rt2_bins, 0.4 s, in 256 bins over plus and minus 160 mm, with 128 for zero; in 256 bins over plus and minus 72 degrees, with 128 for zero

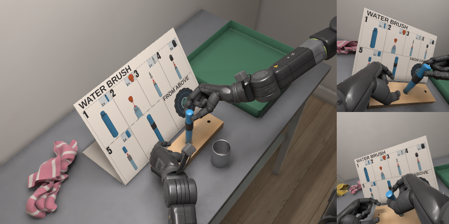R 498 -77 169, 27 77 -57, 95 -33 0, 7, tips 16 32 124, 17 62 125, 7 46 62, -10 43 56, -22 42 51. L 494 9 101, 9 -81 -58, -99 -10 -1, 22, tips 15 -21 124, 15 -73 125, 6 -44 74, -10 -40 66, -22 -39 60. Camera 132 521 1008, 39 -52 -76, -82 -58 -2

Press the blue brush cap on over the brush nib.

0 128 128 125 128 128 128 255 128 128 128 128 128 128 128 128 128 128 128 128 128 128 128 128 128 128 128 128 128 197 128 128 128 128 128 128 128 128 128 128 128 128 128 128 128
